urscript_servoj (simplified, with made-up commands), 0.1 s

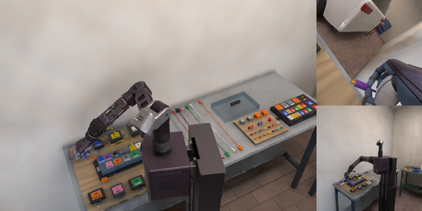R joints 51 86 -77 114 56 -27 13, 439 -336 143, 16 -11 -98, 87 48 9, 0, tips 13 31 90, 16 44 92, 6 38 53, -8 36 47, -18 35 43. Torso joints 770. Base. Camera 87 679 1311, -4 -75 -65, -99 10 -6
servoj([0.8900, 1.5080, -1.3398, 1.9913, 0.9824, -0.4673, 0.2284])
rq_move(255)
set_thumb([0.013, 0.031, 0.090])
set_index([0.016, 0.044, 0.092])
set_middle([0.006, 0.038, 0.053])
set_ring([-0.008, 0.036, 0.047])
set_little([-0.018, 0.035, 0.043])
set_torso([0.770])
set_base([0.000, 0.000, 0.0000])

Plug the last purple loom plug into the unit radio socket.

servoj([0.8420, 1.5738, -1.3423, 2.1320, 0.5389, -0.5343, 0.5412])
set_thumb([0.016, 0.039, 0.087])
set_index([0.018, 0.036, 0.087])
set_ring([-0.009, 0.036, 0.047])
set_little([-0.018, 0.035, 0.044])
set_base([0.000, 0.000, -0.0002])
